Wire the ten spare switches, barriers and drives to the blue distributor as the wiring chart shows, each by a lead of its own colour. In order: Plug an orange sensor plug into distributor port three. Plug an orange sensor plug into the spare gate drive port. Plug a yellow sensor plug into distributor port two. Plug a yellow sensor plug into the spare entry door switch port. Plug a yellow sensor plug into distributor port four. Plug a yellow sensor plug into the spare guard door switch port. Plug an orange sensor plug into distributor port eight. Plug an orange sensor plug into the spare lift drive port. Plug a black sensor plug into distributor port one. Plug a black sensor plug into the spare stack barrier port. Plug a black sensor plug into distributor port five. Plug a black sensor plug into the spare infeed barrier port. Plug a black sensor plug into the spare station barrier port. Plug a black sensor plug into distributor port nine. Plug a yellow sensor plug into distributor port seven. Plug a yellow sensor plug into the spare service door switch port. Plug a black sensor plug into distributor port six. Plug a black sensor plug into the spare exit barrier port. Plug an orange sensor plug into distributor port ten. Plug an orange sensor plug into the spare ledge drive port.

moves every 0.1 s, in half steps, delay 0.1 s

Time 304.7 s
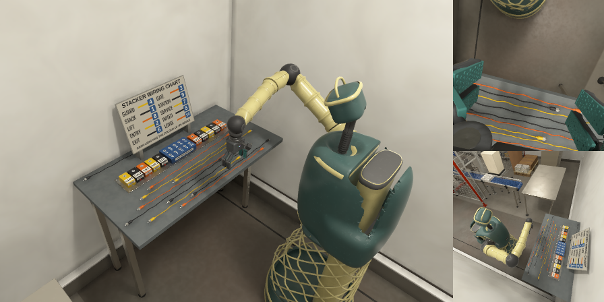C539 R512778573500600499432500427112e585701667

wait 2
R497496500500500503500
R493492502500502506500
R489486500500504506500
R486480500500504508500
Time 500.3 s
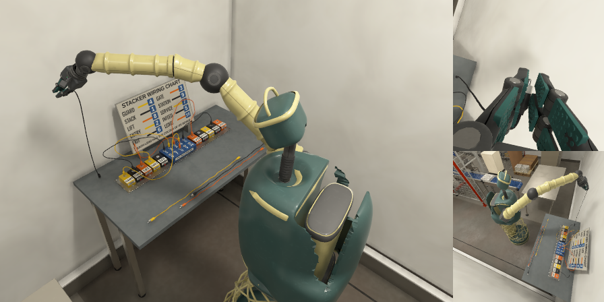C539 R327672559428567520447429547012e489649546

B487500500
hold
hold
hold
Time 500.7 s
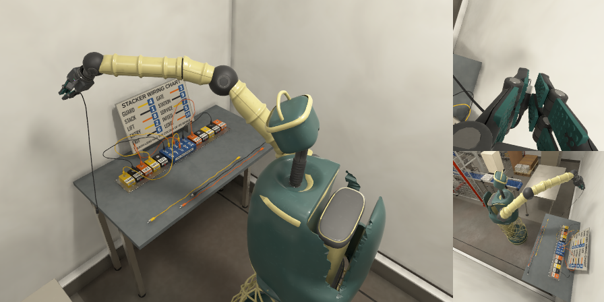C539 R335672554428567520448429547012e496648542

hold
hold
hold
hold
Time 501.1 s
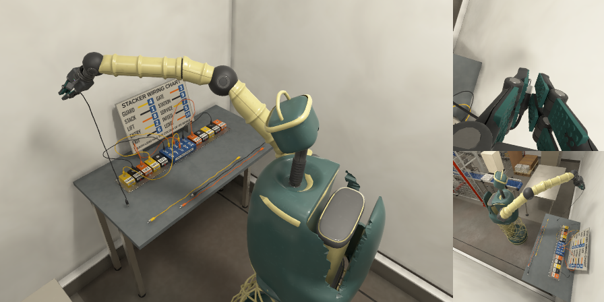C539 R335672554428567520448429547012e496649542

hold
hold
hold
hold
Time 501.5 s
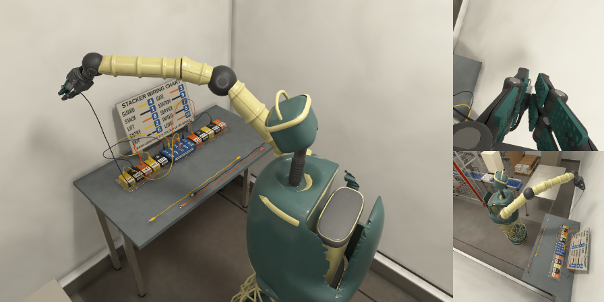C539 R335672554428567520447429547012e495649542

R511502494506494497500
R525502485513488495500
R543498475522482494500
R557500466529474489500
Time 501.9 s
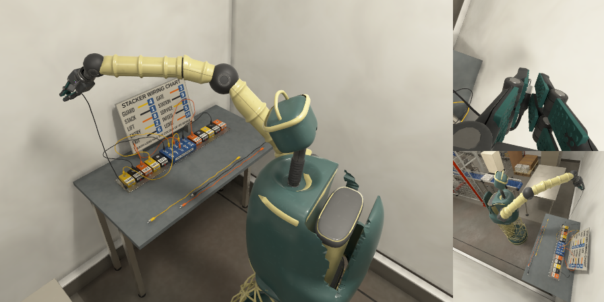C539 R337673553428567520444428542012e498646543

R568502460535468486500e562448507
R575506455539464485500e567450508
R578504455541462483500e568452504
R578504452541462483500e565458501
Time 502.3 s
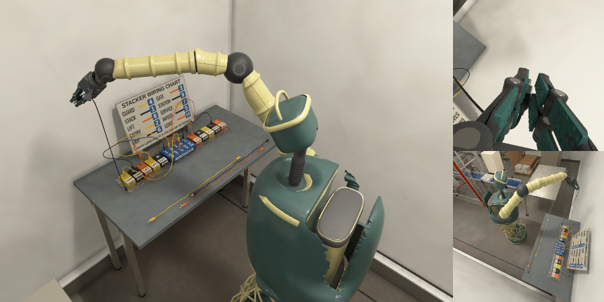C539 R349673546429567521434426513012e512634543

R578506455541462483500e562462504
R577508462539462482500e563468510
R580510476540462480500e560474521
R583514488539462479500e560480532
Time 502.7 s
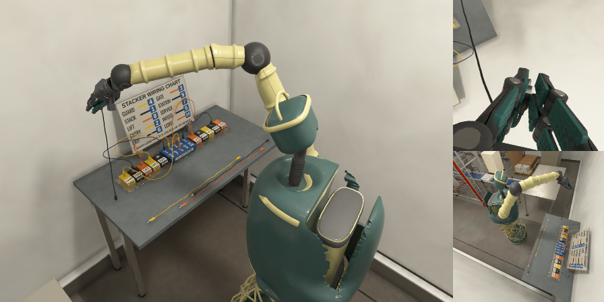C539 R369675535430568522430438465012e527625544

R586520505536462476500e559488548
R590524524533462474500e558498563
R591532553529462469500e558512582
R590540579527464465500e554522595
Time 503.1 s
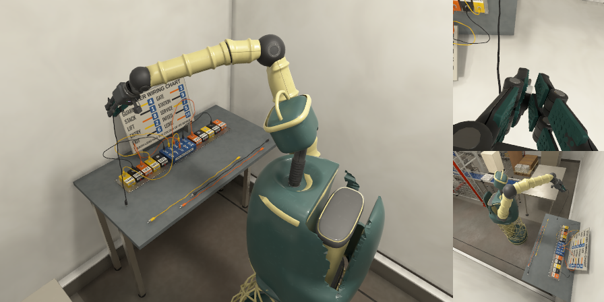C539 R388679536434572522438465430012e541622553

R588546599523468464500e550532599
R584546609520470464500e545536595
R583548614519472463500e544538588
R583546614519474463500e542538575
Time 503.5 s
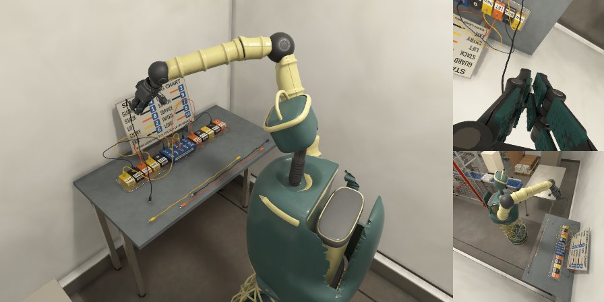C539 R408689556448582521454493412000e553628574

R566538590515478470500e534530554
R532518544e513514524
R505504510
R496500496
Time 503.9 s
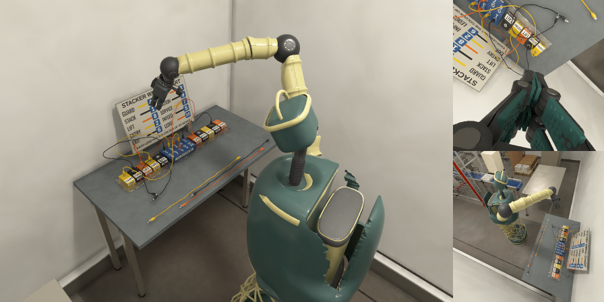C539 R421696575460589522469510405000e561633586

hold
hold
R500518506497506497540
R496538507494512497540
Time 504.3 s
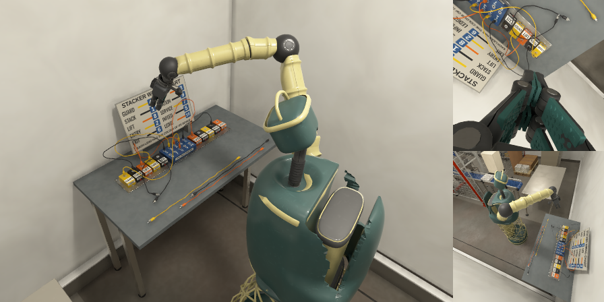C539 R421696574461589523468510406000e560633586

R489564512491518495540
R486586520488524492540e458520510
R485608527484530491527e447530516
R485620530483534489500e440534514
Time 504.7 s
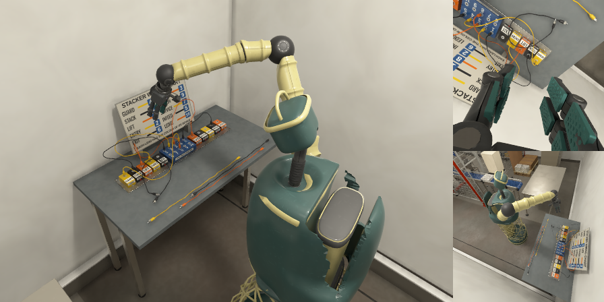C539 R419709577468592522456506410055e554636586

R485622527483536489500e435538513
R484622526483536489500e435544516
R485620527483536489500e435550519
R487620529483534489500e438554522
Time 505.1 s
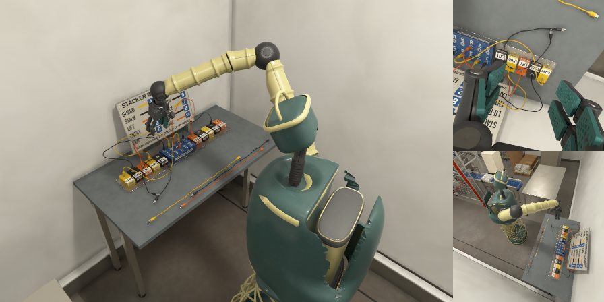C539 R415736583481597516434499425070e540644589

R487608526484530491500e444554521
R489590520486526492500e454548517
R493564513491520495500e468538514
R496540507496512496500e480526509
